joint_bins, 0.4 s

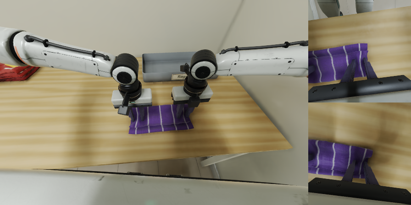R joints 100 33 -106 112 93 -78 69, 399 -116 15, 0 -1 -100, 14 -99 1, 31. L joints 102 29 -108 116 94 -75 93, 370 90 15, 0 1 -100, -14 99 1, 31. Torso joints 275. Base. Head 3 53. Camera 143 3 436, 61 3 -80, 5 -100 0

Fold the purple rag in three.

128 128 128 128 128 128 128 62 127 128 129 127 129 128 126 62 128 128 128 128 128 128
